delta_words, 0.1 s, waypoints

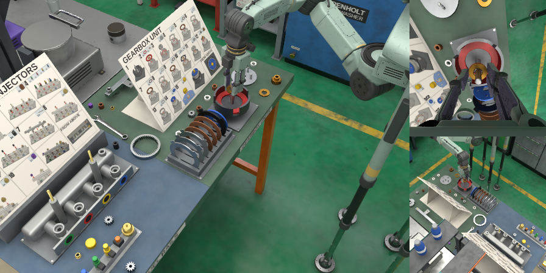R 83 1013 1081, -5 100 -5, 66 0 -75, 38. Base. Camera 1143, -1 77 64, 100 1 0

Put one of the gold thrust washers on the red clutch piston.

R down 27 tipaway 0 close 38 B500500500
